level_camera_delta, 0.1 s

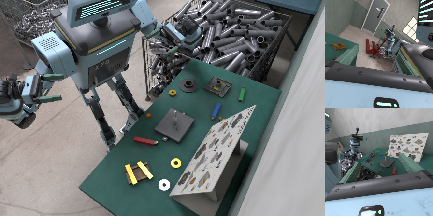R -410 649 659, 98 7 19, 19 -1 -98, 110. L -29 637 910, -73 7 -68, -66 -31 68, 110. Base. Camera 1003, -1 76 64, 100 1 0

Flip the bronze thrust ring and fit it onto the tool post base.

R500500499500500500500 L500500500 B540485440
